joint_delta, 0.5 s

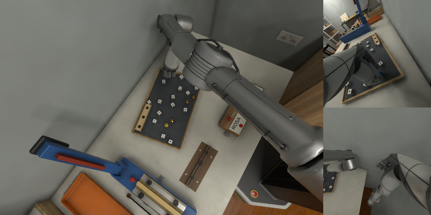R joints 108 49 -65 88 -100 92 -118, 624 -42 461, 0 0 -100, 100 0 0, 104, tips 9 -10 133, 25 112 135, 7 113 135, -11 113 131. L joints 89 20 -119 34 -75 93 -28, 723 197 46, 12 7 -99, 53 -85 0, 12, tips 15 -31 134, 17 -71 136, 7 -47 80, -11 -44 71. Torso joints 708. Camera 331 442 778, 34 -12 -93, -63 -77 -13

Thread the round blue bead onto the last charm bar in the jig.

L489501498504496488506491t501494500i501509500m500500500r500500501
